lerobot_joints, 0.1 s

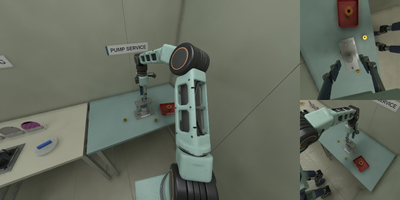R joints 17 42 37 77 -25 70 -80, 604 59 202, 0 0 -100, -98 -20 0, 72. Torso joints 397. Base. Camera 3 120 691, 74 -14 -66, -19 -98 0
{"j1.pos": 16.7, "j2.pos": 41.7, "j3.pos": 37.2, "j4.pos": 76.6, "j5.pos": -25.3, "j6.pos": 70.2, "j7.pos": -79.6, "grip.pos": 52, "t1.pos": 397.2, "forward.pos": 0.0, "left.pos": 0.0, "turn_left.pos": 0.0}

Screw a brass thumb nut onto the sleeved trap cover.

{"j1.pos": 20.5, "j2.pos": 37.6, "j3.pos": 38.8, "j4.pos": 81.0, "j5.pos": -24.1, "j6.pos": 69.9, "j7.pos": -83.5, "grip.pos": 33, "t1.pos": 397.2, "forward.pos": -0.2, "left.pos": 0.1, "turn_left.pos": 0.0}
